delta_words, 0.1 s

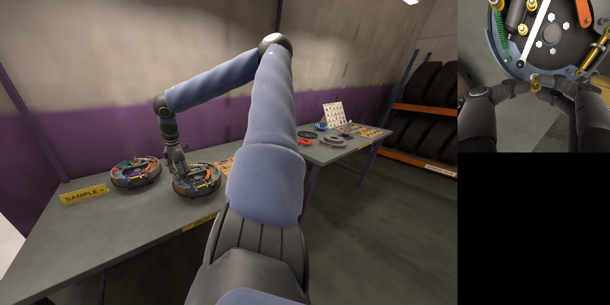R -255 458 630, -1 100 0, 79 0 -62, 8, tips 0 -16 158, 15 14 160, -15 14 160. Base. Head -76 27. Camera 576, 0 46 89, 100 0 0

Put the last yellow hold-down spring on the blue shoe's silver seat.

R left 1 down 5 close 8t500502499i500497499m500498499
